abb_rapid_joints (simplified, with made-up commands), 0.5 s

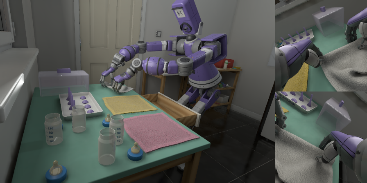R joints 116 28 -105 60 -107 43 -135, 708 -167 796, -5 5 -100, 100 1 -5, 37, tips 15 21 124, 21 72 125, 4 73 125, -13 73 122. L joints 100 16 -77 67 42 -54 63, 688 -11 807, 4 -24 -97, -100 -1 -4, 1, tips 16 -43 122, 21 -59 126, 5 -58 125, -12 -52 122. Torso joints 355. Base. Camera 1076 985 1142, -46 -84 -30, -89 46 7
T_ROB_R: MoveAbsJ [116.0,28.0,-105.4,60.1,-107.2,42.9,-135.1], v10, fine, tool0;
T_ROB_R: g_MoveTo 37.1;
T_ROB_R: Set_thumb [15.1,20.7,124.3];
T_ROB_R: Set_index [21.3,72.4,125.1];
T_ROB_R: Set_middle [4.0,73.2,125.2];
T_ROB_R: Set_ring [-12.5,72.6,121.8];
T_ROB_L: MoveAbsJ [99.7,15.6,-76.6,66.8,42.0,-54.4,63.1], v10, fine, tool0;
T_ROB_L: g_MoveTo 0.7;
T_ROB_L: Set_thumb [15.8,-42.6,122.5];
T_ROB_L: Set_index [20.5,-59.0,126.0];
T_ROB_L: Set_middle [4.7,-57.5,124.7];
T_ROB_L: Set_ring [-12.5,-51.7,121.7];
Set_torso [355.4];
Set_base [0.0,0.0,0.0];

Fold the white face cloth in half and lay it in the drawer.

T_ROB_R: MoveAbsJ [116.0,29.0,-105.8,62.2,-108.3,43.0,-133.4], v20, fine, tool0;
T_ROB_R: g_MoveTo 0.0;
T_ROB_R: Set_thumb [18.0,53.6,114.3];
T_ROB_R: Set_index [20.5,52.9,120.5];
T_ROB_R: Set_middle [4.0,60.3,122.0];
T_ROB_R: Set_ring [-12.5,63.8,121.8];
T_ROB_L: MoveAbsJ [99.7,15.5,-76.6,66.6,42.1,-54.3,62.9], v10, fine, tool0;
T_ROB_L: g_MoveTo 0.0;
T_ROB_L: Set_thumb [18.3,-65.8,110.8];
T_ROB_L: Set_index [19.9,-39.9,118.5];
T_ROB_L: Set_middle [4.9,-49.4,120.7];
T_ROB_L: Set_ring [-12.5,-51.6,121.7];
Set_base [-0.1,0.0,0.0];
